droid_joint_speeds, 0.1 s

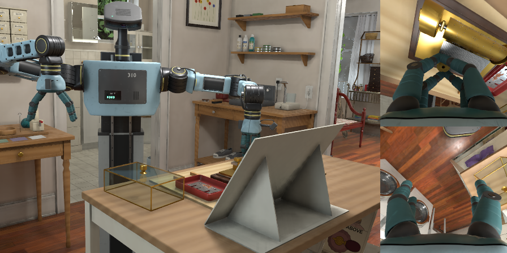R joints 113 56 -97 106 -74 98 144, 447 -235 241, 0 0 -100, 7 100 0, 112, tips 19 -66 131, 19 66 131, -19 66 131, -19 -66 131. L joints 60 81 -61 98 -94 90 -19, 436 449 99, 0 0 -100, 83 -56 0, 0, tips 19 -1 127, 19 -8 132, -19 -2 129, -19 6 130. Torso joints 677. Base. Camera 1703 -63 435, -96 21 -18, 21 98 3

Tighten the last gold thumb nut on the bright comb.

[0.00, 0.00, 0.00, 0.00, 0.00, 0.00, 0.00, 0.00, 0.000, 0.000, 0.000, 0.000, 0.000, 0.000, 0.000, 0.000, 0.000, 0.000, 0.000, 0.000, -0.06, 0.05, 0.05, 0.02, 0.05, -0.08, -2.05, 1.00, 0.000, 0.000, 0.000, 0.000, 0.000, 0.000, 0.000, 0.000, 0.000, 0.000, 0.000, 0.000, 0.000, 0.000, 0.000, 0.00]
